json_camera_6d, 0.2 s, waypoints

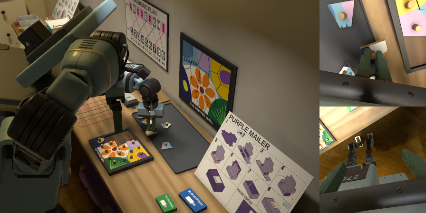R -122 25 1027, 1 84 54, 22 53 -82, 110. L -38 97 1697, 1 84 54, -99 -5 11, 11. Base. Camera 1873, 0 -84 -54
{"right": {"position": [-0.122, 0.025, 1.027], "rotation": [0.975, -0.127, 0.183, 0.222, 0.528, -0.820], "gripper": 0.110}, "left": {"position": [-0.038, 0.097, 1.697], "rotation": [-0.117, 0.542, -0.832, -0.993, -0.053, 0.106], "gripper": 0.011}, "base": [0.000, 0.000, 0.000]}

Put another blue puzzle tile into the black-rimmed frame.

{"right": {"position": [-0.122, 0.025, 1.027], "rotation": [0.975, -0.128, 0.182, 0.222, 0.527, -0.820], "gripper": 0.110}, "left": {"position": [-0.074, 0.100, 1.695], "rotation": [0.288, 0.522, -0.803, -0.958, 0.160, -0.240], "gripper": 0.007}, "base": [0.000, 0.000, 0.000]}
